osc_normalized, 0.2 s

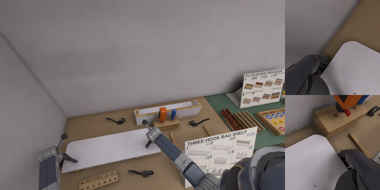R 434 -143 895, -4 39 -92, 38 -85 -37, 77, tips 14 7 125, 18 105 122, 3 93 125, -13 91 121, -28 87 109. L 433 373 895, -3 -38 -92, -37 -85 36, 76, tips 15 -3 124, 21 -96 124, 4 -90 125, -12 -91 121, -27 -89 109. Base. Camera 114 -15 1706, 69 -14 -71, -20 -98 0

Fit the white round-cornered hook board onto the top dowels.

[0.000, 0.001, 0.044, 0.000, 0.000, 0.000, -0.29, -0.001, 0.033, 0.003, -0.002, -0.011, 0.004, 0.004, -0.006, 0.000, 0.003, 0.006, -0.001, 0.000, 0.000, 0.000, -0.005, -0.001, 0.044, 0.000, 0.000, 0.000, -0.27, 0.000, 0.000, 0.000, 0.000, 0.000, 0.000, 0.000, 0.000, 0.000, 0.000, 0.000, 0.000, 0.000, 0.000, 0.000, 0.000, 0.000, 0.000]
